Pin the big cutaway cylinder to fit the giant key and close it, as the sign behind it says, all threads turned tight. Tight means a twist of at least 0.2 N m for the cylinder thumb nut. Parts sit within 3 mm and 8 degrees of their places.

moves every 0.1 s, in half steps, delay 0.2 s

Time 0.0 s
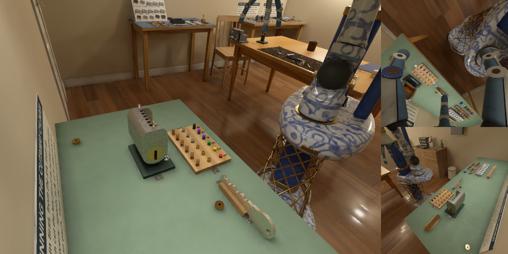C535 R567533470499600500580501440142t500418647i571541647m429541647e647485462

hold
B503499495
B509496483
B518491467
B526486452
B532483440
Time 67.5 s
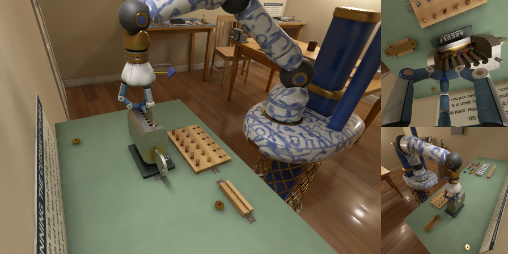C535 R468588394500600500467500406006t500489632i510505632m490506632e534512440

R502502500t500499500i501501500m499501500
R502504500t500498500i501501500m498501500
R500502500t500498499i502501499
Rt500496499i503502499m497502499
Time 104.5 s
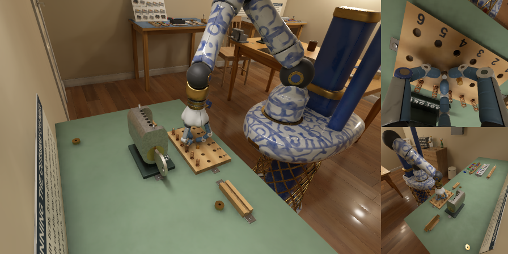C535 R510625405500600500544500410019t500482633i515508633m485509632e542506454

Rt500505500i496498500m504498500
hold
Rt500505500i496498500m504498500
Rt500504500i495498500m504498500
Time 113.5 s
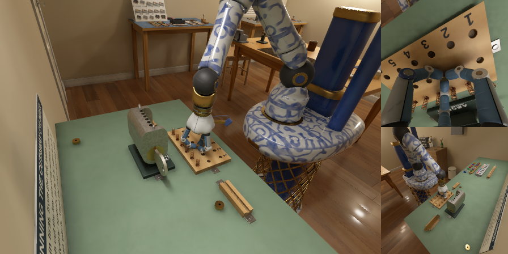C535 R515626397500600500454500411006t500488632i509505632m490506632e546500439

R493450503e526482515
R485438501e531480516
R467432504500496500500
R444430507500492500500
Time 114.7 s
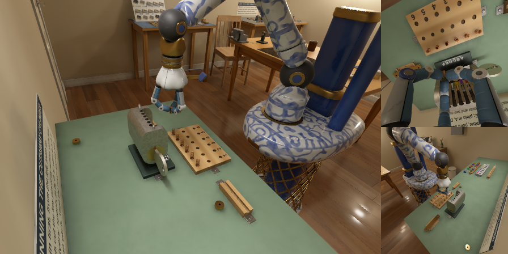C535 R488589400501600500464500407006t500489632i509505632m490506632e549498446

R427492469
R446504473
R467514481
R485520491
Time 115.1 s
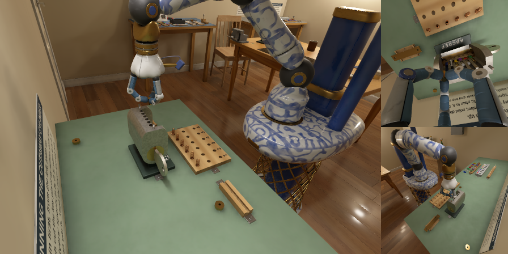C535 R471583395500600500467500406006t500489632i509505632m490506632e536509441

R496514497
hold
hold
hold
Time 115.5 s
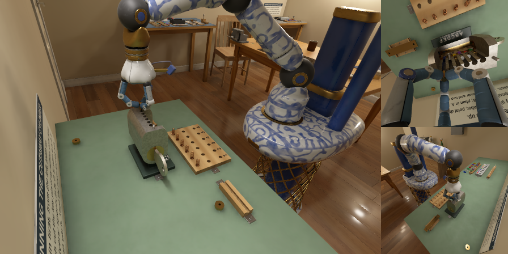C535 R468586394500600500467500406006t500489632i509505632m490506632e534511439

R500502500500498500500
R498506500
R498510498
R500510498
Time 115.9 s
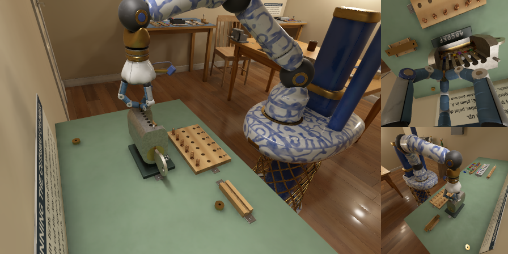C535 R468586394500600500468500405006t500489632i509505632m490506632e534511439

R502508500t500503498i495497497m505497496
R500508502t500501500i499500500m500500501
Rt500499500i501500500m499500500
R500502500t500498500i501501500m499501500
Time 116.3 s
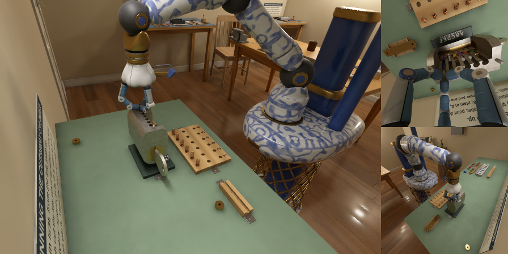C535 R468588393500600500468500405007t500488632i509505632m489506632e534512439

R500502500t500498499i502501499m499501499
R500502500t500497499i502501499m498501499
Rt500497500i503502500m497502500
Ri504502500m498501500
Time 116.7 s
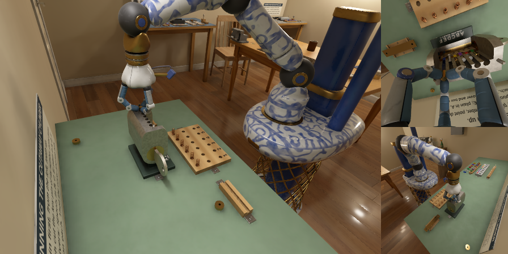C535 R468589394500600500468500405011t500486632i511506632m488507632e534512440

Ri503502501
Rm499500500
hold
R500492500t500499500
R500480500
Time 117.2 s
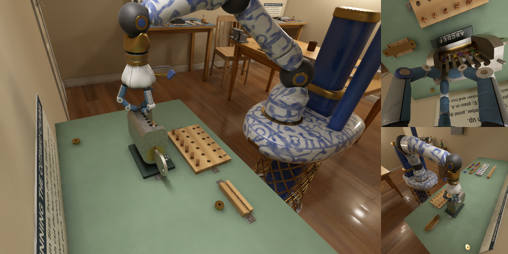C535 R468589394500600500468500405017t500483632i515508632m485508632e534512440

R506466499
R516456499
R521456498
R521470498
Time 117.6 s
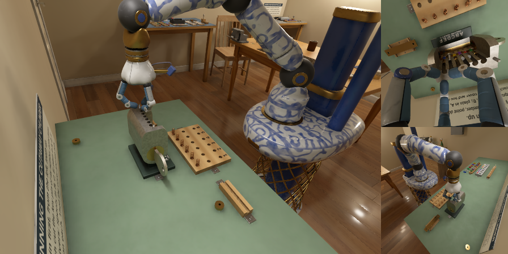C535 R468585393500600500468500405018t500483632i515509633m485508632e535511439

R513486498
R506494501
hold
hold
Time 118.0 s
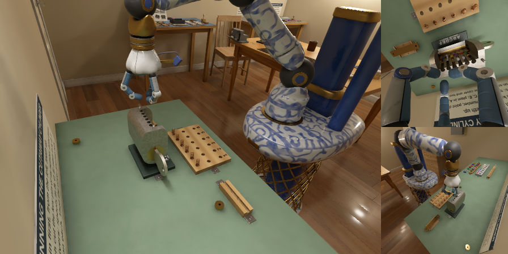C535 R472578393500600500468500405018t500483632i515509633m485508632e538507440

hold
Rt500497503i503501503m498502503
Rt500484511i514508511m486508511
Rt500463517i534520517m466520517
Rt500446511i547528511m453528511
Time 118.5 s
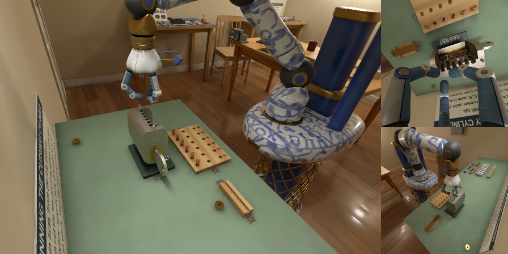C535 R472578393500600500468500405022t500480634i516509635m483509634e539507440

Rt500455503i542524502m458524503
Rt500472497
Rm490506497
hold
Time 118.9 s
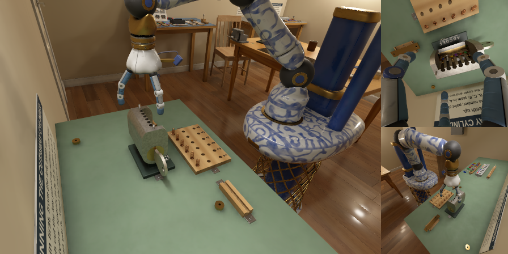C535 R472578393500600500468500405135t500425648i565538649m434538649e539507440

hold
hold
Re507492483
R500500500e514484470
Re517482467
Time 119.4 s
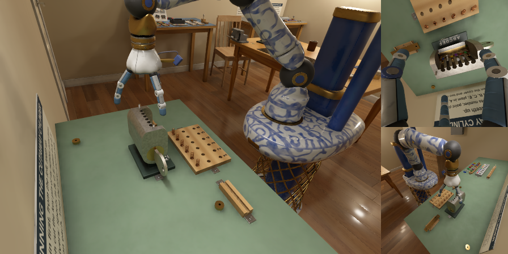C535 R472578393500600500468500405142t500418647i571541647m429541647e539507440

Re517484467
R500500500500498500500t500504500i497499500m503498500e516486469
R502500498500490502500t500509500i492496500m508495500e513490484
R502500500497482506500t500512500i490494500m510494500
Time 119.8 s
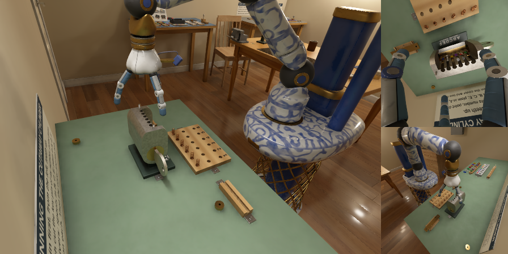C535 R472578393500600500468500405142t500418647i571541647m429541646e542503433

R504502503496474511500t500510500i491494500m510494500
R506504499495470515500t500508500i491495500m510494500
R509506498494468519500t500506500i491495500m510494500
R508508500493468523500t500505500i491495500m510494500
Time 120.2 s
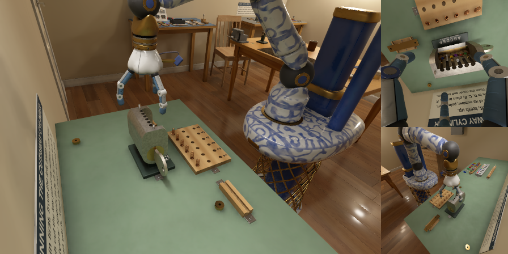C535 R472579393494600498482497402120t500431647i559534647m441534647e547499434

R508508502495468526500t500506500i491495500m510494500
R508506500495470526500t500507500i491495500m510494500
R508508500497470526500t500508500i490495500m510494500
R510508500499470526500t500508500i490494500m510494500
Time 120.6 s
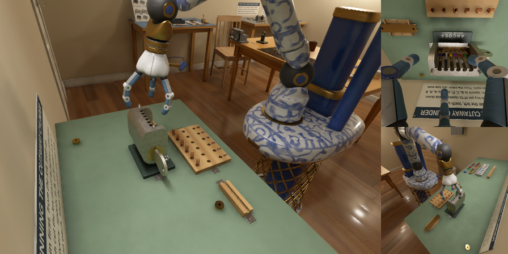C535 R473580393481598492503492400101t500438647i550529647m452528647e553495436

R510508500501470527500t500508500i490494500m510494500
R509508498501470527500t500508500i490494500m511494500
R506508499501472527500t500509500i489494500m511494500
R508508500503472527500t500511500i489493500m511494500
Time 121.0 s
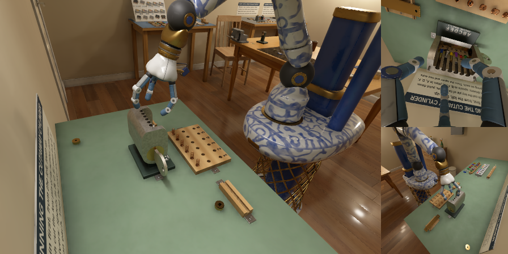C535 R475582392465592485527494404076t500448647i538522647m464521647e561490439

R508508500504472529500t500512500i489493500m511494500
R508508500506474530500t500513500i488493500m510494500
R508510500506474530500t500513499i494497499m505497499
R507510497508476530500t500513499i494497499m504498499
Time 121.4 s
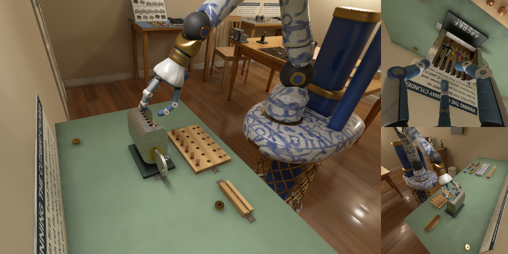C535 R476583392451584478546504411048t500461647i525514647m477513647e568488439

R506508499509478528500t500512500m502499500
R509506498507480526500t500502499i494496498m506497498
R508506500507480526500t500501500i499499500m501499500e517496456
R506506499510480531500t500501500
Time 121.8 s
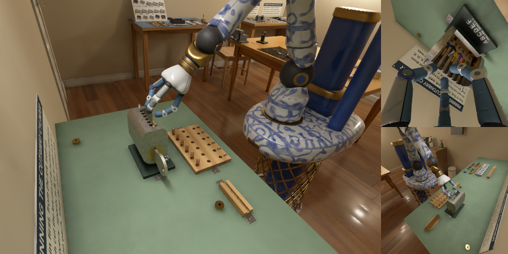C535 R477585391438574473559521422026t500477646i517510646m483510646e573486433

R504508503512482533500t500507499i495497498m505497498
R506510501514482533500t500501500i501501500m499501500
R506512503514482533500t500501500i498499500m501499500
R504514503514484533500t500500501i503502502m497502502
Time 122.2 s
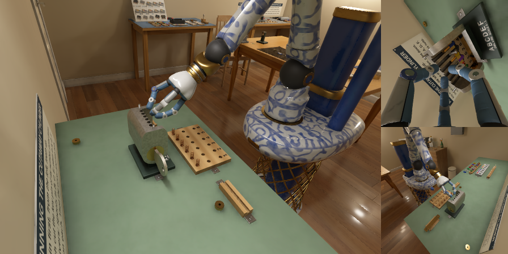C535 R478586391428561467563539433020t500480646i515508646m486508646e575486425

R504520503516486534500i502501501m498501501
R504524503515486536500
R501528504515486536500
R501530504515488536500
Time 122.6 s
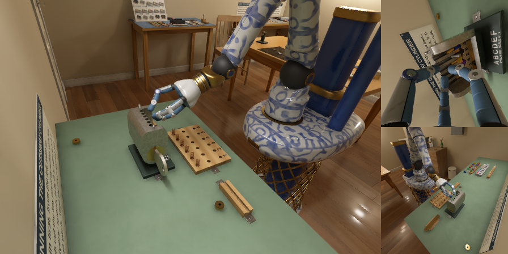C535 R479589391419547464559560446020t500481647i515509647m485509647e569488419

R499528504514490533500
R501530504510492533500
R499530506504496529500
R499530504495500527500
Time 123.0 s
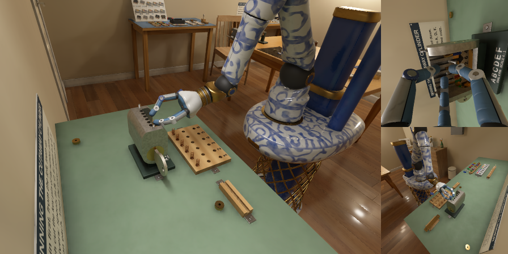C535 R479594392413530461545579459021t500481647i516509647m484509647e557497410

R499526504489500522500
R501524504490500520500
R501520504493500517500e455560491
R500516502493500513500
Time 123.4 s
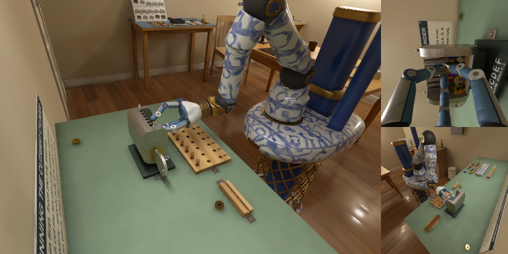C535 R479600393409511460529586458021t500481647i516509647m484509647e540516400

R500510502494500509500
R500506500
R500504500500500502500
R500502500500500502500
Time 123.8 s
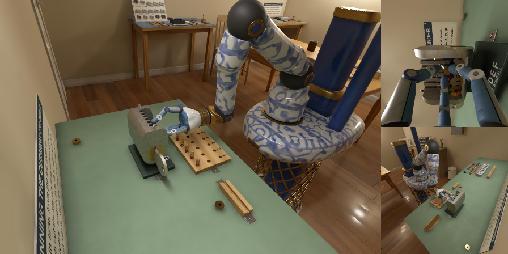C535 R479603394409502460521587455021t500481647i516509647m484509647e535523400

hold
hold
hold
R500500500500498500500
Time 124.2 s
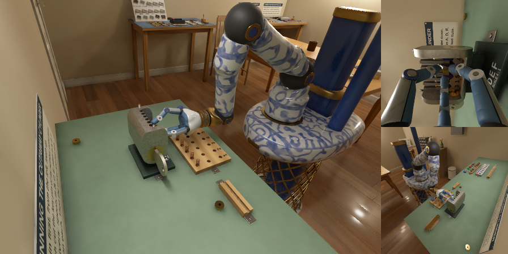C535 R479603394408500460520587455021t500481647i516509647m484509647e534524399

R494498501500494500500
R489498502498490500500
R488500500498490500500
R491500496
R491500494
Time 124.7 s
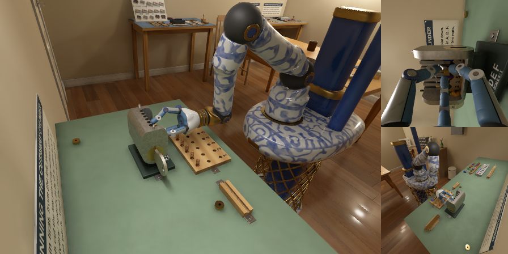C535 R478603394410500456522587455021t500481647i516509647m484509647e534525400

R491498494
R491500494
R493500495
R494500497
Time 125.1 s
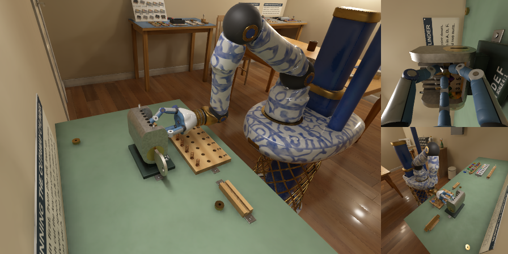C535 R476603393411500454523586455021t500481647i516509647m484509647e534525400

hold
hold
Rt500503500i497498500m503499500
Rt500503498i496498498m504498498
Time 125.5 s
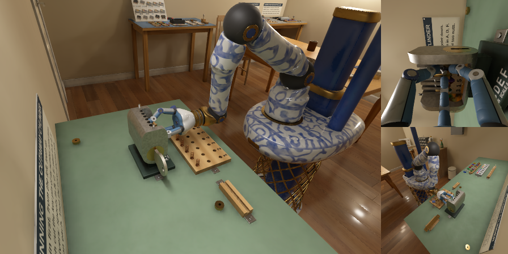C535 R475603392411500454523586455021t500481647i516509647m484509647e534525400

Rt500508497i491495496m509495496
Rt500501499i498499499m501499499
Rt500504499i495497498m505497498
Rt500507497i491495495m509495495
Rt500509496i490494494m510494494
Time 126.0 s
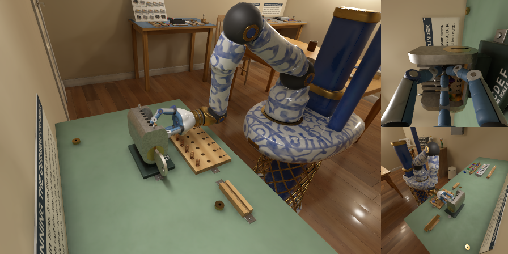C535 R475603392411500454523586455008t500487645i510506644m490506644e534525400

R498500500t500504498i496497498m504497498
R498498500t500499501i500501501m500500501
hold
R498496502
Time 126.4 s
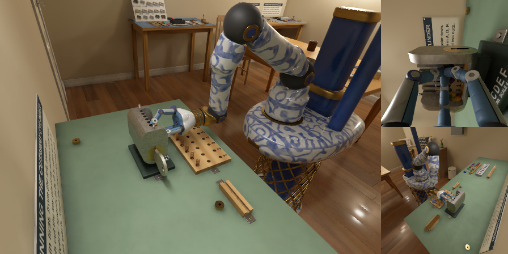C535 R475603392411500454523586455000t500491643i507503642m493504642e534525400

R500494502i500500501m500500501
R503492505i501500501m499500501
R503492505t500499501i501501501m498501501
R504492503t500497502i502502501m497502501
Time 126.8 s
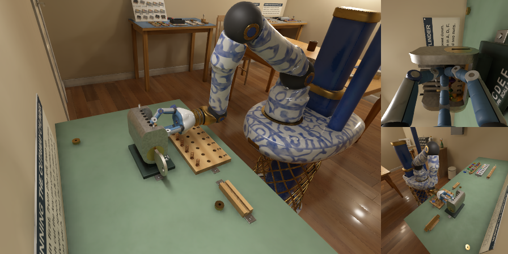C535 R475603392411500454523586455002t500490644i508504644m493504644e534524400

R504492503t500495502i505503502m495503502
R502494500
R500496500
hold
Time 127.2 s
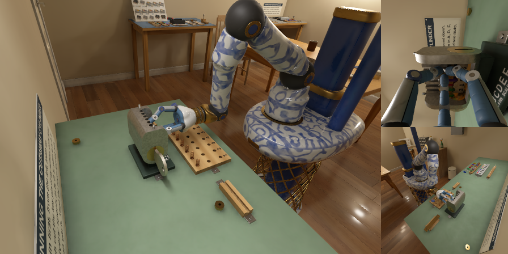C535 R476601393411500454523586455008t500487646i510506645m490506645e535522401

R500500500
hold
Rt500497500i503502500m497502500
R503502496
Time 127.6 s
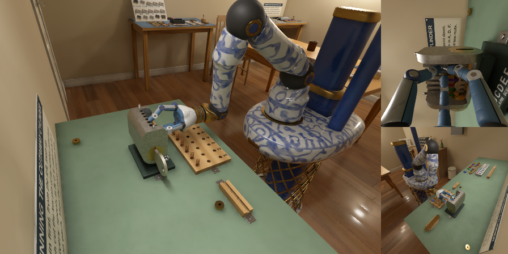C535 R476601393411500454523586455014t500485646i513507646m487507646e535522401

R505504495
R505508495
R503510496
R499508496
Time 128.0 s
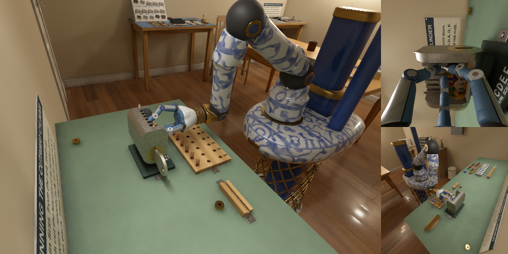C535 R476601392411500454523586455020t500482647i515509646m485509646e535522400

R495504493
R495500495
R494500497
hold
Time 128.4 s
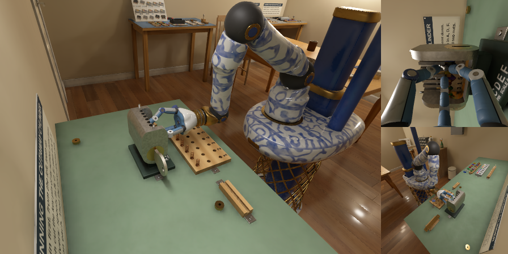C535 R476603391411500454523586455020t500482647i516509646m484509646e535524400

hold
R500498498
hold
hold
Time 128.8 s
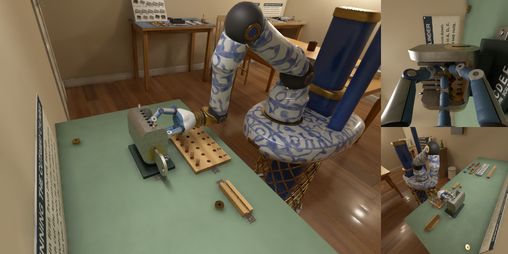C535 R475603391411500454523586455020t500482647i516509646m484509646e535524400

hold
hold
hold
R500498502502502500500
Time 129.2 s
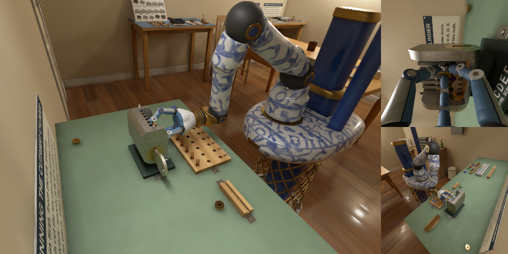C535 R475603391411500454523586455020t500482647i516509646m484509646e535524399

R500496502
R500496500
R500496500
hold
